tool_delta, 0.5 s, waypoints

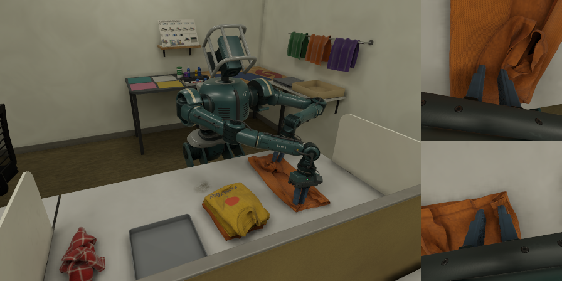R 349 680 790, -12 97 -20, -92 -18 -35, 22. L 331 673 1095, -27 96 -9, -92 -29 -28, 22. Base. Camera 706, 0 46 89, 100 0 0

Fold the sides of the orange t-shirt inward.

R501476492531501505500 L509470485526506502500 B500500500
